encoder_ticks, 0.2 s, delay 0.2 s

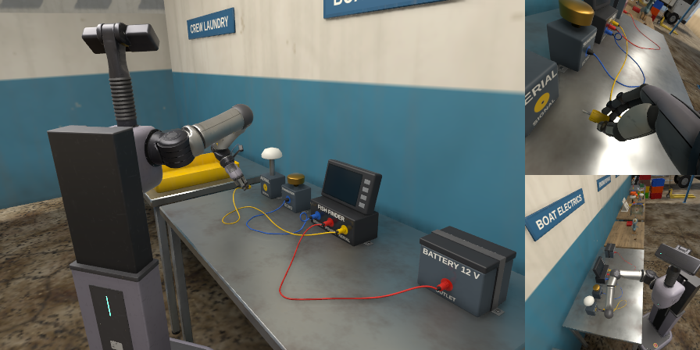R joints 109 30 46 95 97 93 28, 468 -213 892, 31 -26 -91, -78 -61 -9, 9, tips 12 28 105, 20 49 105, 5 49 105, -9 36 47. Torso joints 784. Base. Camera -916 -814 1433, 89 33 -31, 34 -94 -5
3283,2384,2568,3129,3150,3102,2361,9,12,28,105,20,49,105,5,49,105,-9,36,47,784,0,0,2048

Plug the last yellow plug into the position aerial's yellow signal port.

3234,2371,2552,2994,3121,3070,2250,0,12,44,99,18,42,102,5,40,101,-9,36,47,784,0,0,2048
